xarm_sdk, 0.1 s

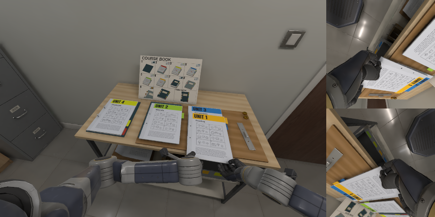R 456 -212 44, 90 34 -26, -24 -10 -96, 0, tips 22 67 105, 21 76 127, 4 76 127, -12 79 122, -27 80 109. L 456 -71 45, 91 -33 -26, 25 -9 96, 0, tips 22 -68 104, 21 -76 126, 4 -76 127, -12 -79 122, -28 -80 110. Base. Camera 116 14 594, 73 14 -66, 19 -98 0
right.set_servo_cartesian([456.4, -211.9, 43.7, -105.2, -0.2, -69.5])
right.set_gripper_position(0)
right.move_thumb(22.4, 67.0, 105.0)
right.move_index(21.4, 76.2, 126.7)
right.move_middle(3.8, 75.6, 127.3)
right.move_ring(-12.1, 78.7, 122.2)
right.move_little(-27.3, 80.0, 109.0)
left.set_servo_cartesian([456.2, -70.9, 44.6, 105.3, -0.3, 70.1])
left.set_gripper_position(0)
left.move_thumb(22.3, -68.0, 104.0)
left.move_index(21.1, -76.3, 126.3)
left.move_middle(4.4, -75.9, 127.3)
left.move_ring(-12.2, -79.3, 121.7)
left.move_little(-27.6, -79.6, 109.5)
base.move(0.0, 0.0, 0.0)

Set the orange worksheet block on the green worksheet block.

right.set_servo_cartesian([456.3, -212.0, 44.0, -105.1, -0.1, -69.5])
right.move_thumb(26.5, 85.6, 80.3)
right.move_index(21.2, 62.4, 125.0)
right.move_middle(4.7, 60.6, 123.5)
right.move_ring(-13.1, 75.8, 122.2)
right.move_little(-27.1, 79.4, 108.9)
left.set_servo_cartesian([456.5, -70.7, 45.6, 104.8, -0.1, 70.2])
left.move_thumb(26.2, -86.0, 79.4)
left.move_index(20.4, -60.8, 123.9)
left.move_middle(4.7, -61.4, 123.7)
left.move_ring(-12.1, -78.4, 121.6)
left.move_little(-27.5, -79.8, 109.5)
